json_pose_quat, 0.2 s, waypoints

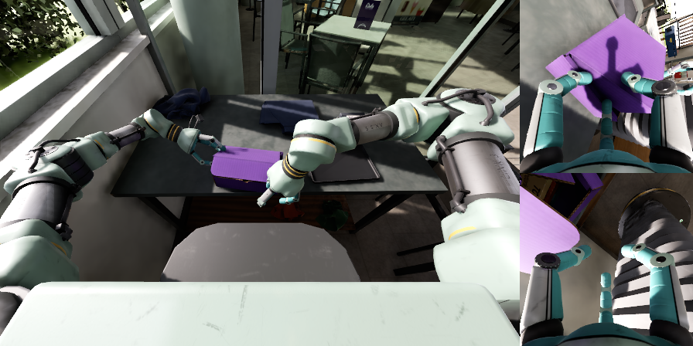R 339 -36 946, 5 27 -96, -97 -20 -11, 52, tips 0 -34 146, 29 17 147, -30 17 146. L 545 157 901, -12 -86 -50, -7 -49 87, 50, tips 0 33 147, 28 -16 146, -30 -16 147. Base. Camera 98 0 1401, 58 0 -82, 0 -100 0
{"right": {"position": [0.339, -0.036, 0.946], "rotation": [0.121, -0.771, 0.623, 0.064], "gripper": 0.052, "thumb": [0.000, -0.034, 0.146], "index": [0.029, 0.017, 0.147], "middle": [-0.030, 0.017, 0.146]}, "left": {"position": [0.545, 0.157, 0.901], "rotation": [0.500, 0.863, -0.059, -0.037], "gripper": 0.050, "thumb": [0.000, 0.033, 0.147], "index": [0.028, -0.016, 0.146], "middle": [-0.030, -0.016, 0.147]}, "base": [0.000, 0.000, 0.000]}

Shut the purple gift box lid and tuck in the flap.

{"right": {"position": [0.344, 0.029, 0.955], "rotation": [0.076, -0.686, 0.723, -0.034], "gripper": 0.051, "thumb": [0.000, -0.033, 0.146], "index": [0.030, 0.017, 0.147]}, "left": {"position": [0.545, 0.157, 0.897], "rotation": [0.498, 0.864, -0.061, -0.037], "gripper": 0.053, "thumb": [0.000, 0.030, 0.146], "index": [0.032, -0.021, 0.147], "middle": [-0.028, -0.020, 0.147]}}
